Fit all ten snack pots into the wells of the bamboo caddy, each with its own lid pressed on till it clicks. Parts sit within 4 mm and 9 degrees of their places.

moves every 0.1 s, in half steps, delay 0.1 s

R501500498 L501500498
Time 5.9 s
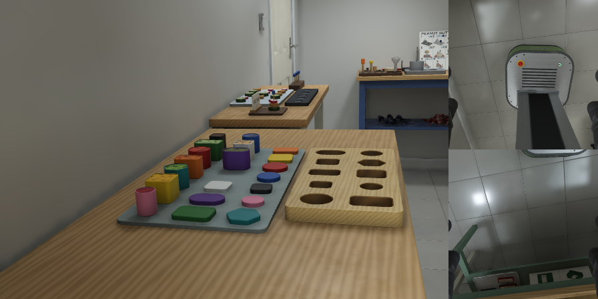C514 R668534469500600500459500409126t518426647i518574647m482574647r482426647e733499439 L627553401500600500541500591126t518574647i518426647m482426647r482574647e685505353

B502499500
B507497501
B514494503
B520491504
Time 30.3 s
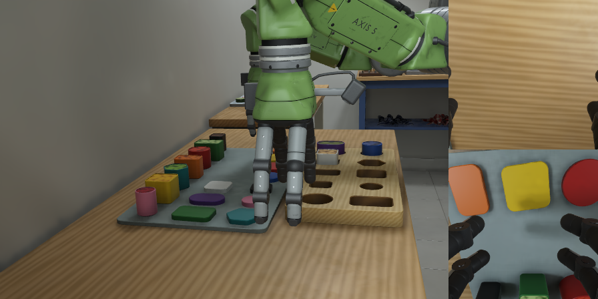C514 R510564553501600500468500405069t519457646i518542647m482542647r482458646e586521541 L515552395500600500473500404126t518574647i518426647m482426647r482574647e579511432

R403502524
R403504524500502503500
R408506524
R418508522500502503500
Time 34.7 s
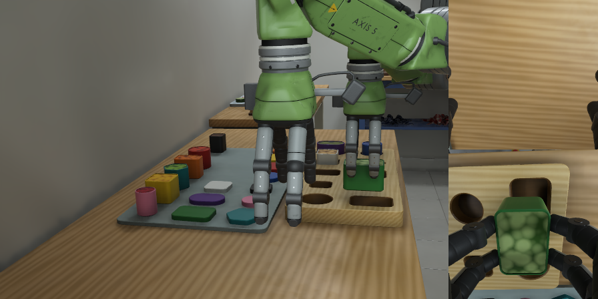C514 R556566457499600501473501404040t518472646i518528646m482528646r482471646e603529513 L515552395500600500473500404126t518574647i518426647m482426647r482574647e579511432

R509512492
hold
hold
hold
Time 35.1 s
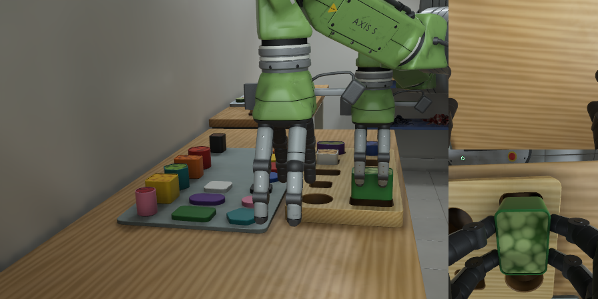C514 R557567456500600500473500404040t518472646i518528646m482528646r482471646e603530513 L515552395500600500473500404126t518574647i518426647m482426647r482574647e579511432

hold
hold
R502512501500498500500t500506498i500491498m500491498r500510498
R502524504t500499500i500499500m500499500r500501500
R502530504500498500500i500501500m500501500r500499500
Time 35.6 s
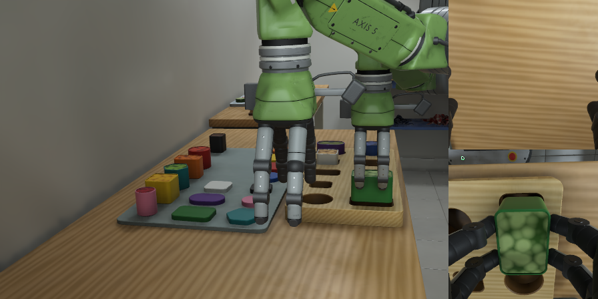C514 R557570456500600500473500404042t518471646i518529646m482529646r482471646e604531513 L515552395500600500473500404126t518574647i518426647m482426647r482574647e579511432

R503530503t500499500i500501500m500501500r500499500
R504522501t500498500i500502500m500502500r500498500
R503512500t500497500i500502500m500502500r500498500
Rt500496500i500504500m500503500r500496500
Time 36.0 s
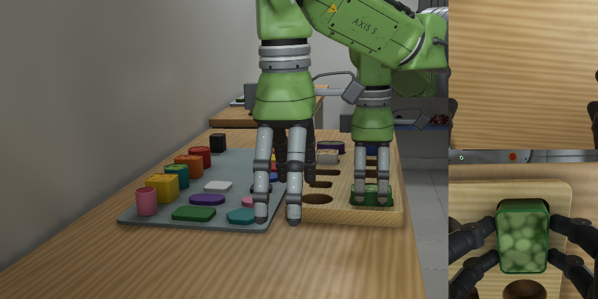C514 R557575456500600500474500403047t518468646i518531646m482531646r482468647e604533514 L515552395500600500473500404126t518574647i518426647m482426647r482574647e579511432

Rt500498500m500503500r500497500
Rt500499500m500503500
Rt500499500
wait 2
R500474503t500496500i500504500m500504500r500496500
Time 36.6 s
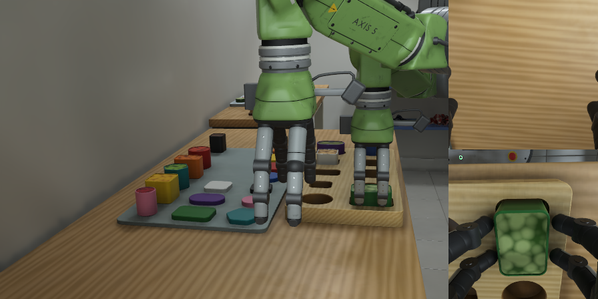C514 R557575456500600500474500403053t518465646i518534646m482534646r482466647e604533514 L515552395500600500473500404126t518574647i518426647m482426647r482574647e579511432

R496450507
R476436522
R455440540
R430460556
